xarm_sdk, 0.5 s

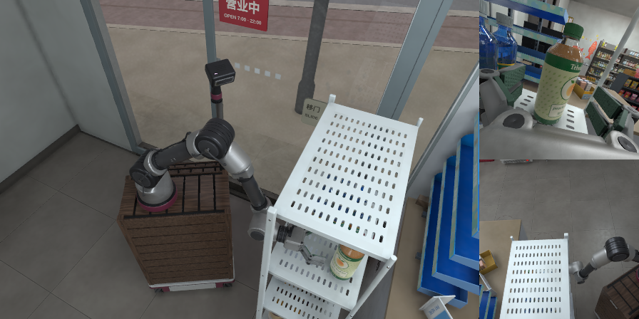R 647 578 1006, 38 92 -1, 92 -38 0, 112. Camera 1184 227 2058, -68 5 -73, 8 100 0
arm.set_servo_cartesian([647.3, 577.7, 1005.8, -167.3, -89.5, 54.8])
arm.set_gripper_position(849)

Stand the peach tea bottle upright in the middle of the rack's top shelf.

arm.set_servo_cartesian([677.0, 638.9, 1004.2, -169.5, -89.5, 57.0])
arm.set_gripper_position(850)
